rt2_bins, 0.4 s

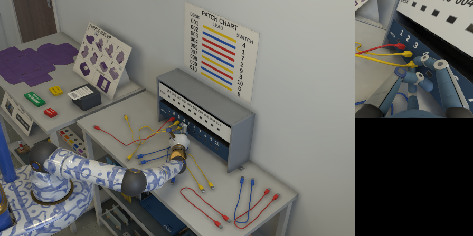R 688 73 85, 58 82 1, 82 -58 0, 18, tips 0 28 101, 11 1 142, -11 1 142. Base. Camera -157 -1238 1291, 43 68 -59, 85 -53 0

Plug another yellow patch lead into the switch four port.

0 132 128 128 126 127 123 250 128 128 128 128 128 128 128 128 128 128 128 128
